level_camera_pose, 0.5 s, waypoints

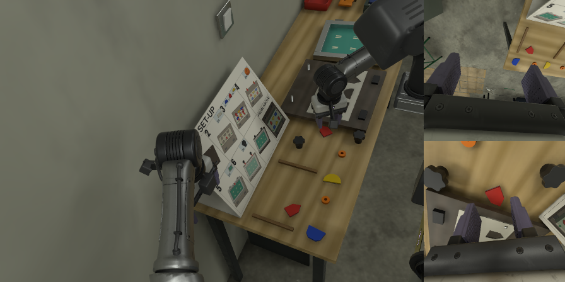R 191 952 831, 0 100 0, -99 0 -12, 47. L -167 700 436, 0 100 0, 47 0 88, 94. Base. Camera 1041, -15 75 64, 98 20 0
R548738458500600500401500488047 L458675359500600500547500588094 B500500500

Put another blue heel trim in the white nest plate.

R534738408500600500420500440047
